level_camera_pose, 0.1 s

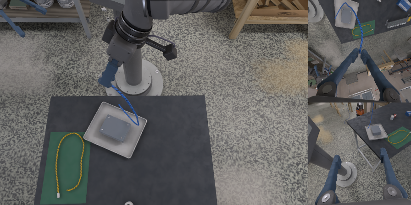R -467 739 634, 74 56 -38, -42 -6 -91, 124. L -98 495 256, -42 89 -18, -26 -31 -91, 8. Camera 1035, 3 93 36, 100 -4 0
R383685408574556462458494409124 L475624314458589482474469409008

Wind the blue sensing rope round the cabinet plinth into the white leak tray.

L481623311459590485470471409006
